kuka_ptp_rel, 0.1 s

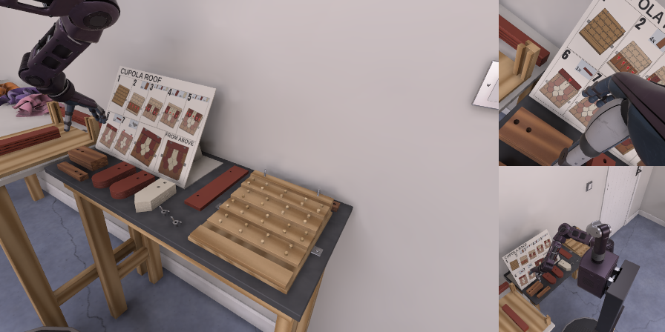R joints 82 13 -126 101 30 -64 129, 480 28 140, 2 15 -99, 99 -14 0, 81, tips 13 -10 103, 18 89 104, 3 90 105, -11 90 102, -24 88 86. Torso joints 836. Base. Camera -67 -706 475, 81 30 -50, 38 -92 6

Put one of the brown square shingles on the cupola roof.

PTP_REL {A1 -2.98, A2 0.00, A3 1.62, A4 -2.59, A5 -1.55, A6 0.33, A7 -1.69}
SET_torso({t1 0.8})
